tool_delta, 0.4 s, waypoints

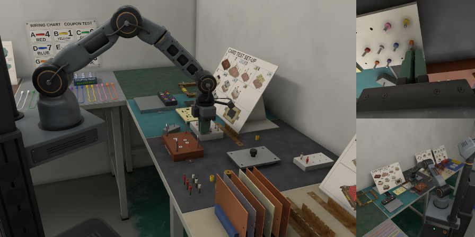R 97 512 1076, 0 100 1, 29 1 -96, 4. Base. Camera 557, 0 40 92, 100 1 0

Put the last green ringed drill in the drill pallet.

R500500486500500500496 B500500500
